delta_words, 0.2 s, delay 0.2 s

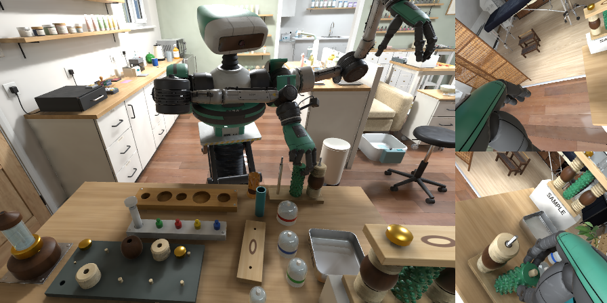R 218 399 569, 0 100 1, 34 1 -94, 32, tips 15 22 124, 24 69 125, 7 70 125, -10 43 56, -22 42 51. L 496 98 699, 0 100 0, -45 0 89, 96, tips 15 12 123, 21 -106 124, 4 -106 125, -13 -107 122, -28 -104 102. Base. Camera 530, -1 51 86, 100 2 0

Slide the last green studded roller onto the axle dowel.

R down 10 away 3 tipaway 0 close 15t502531490i498484495m499485494r500500500l501499500 L right 0 B500500500
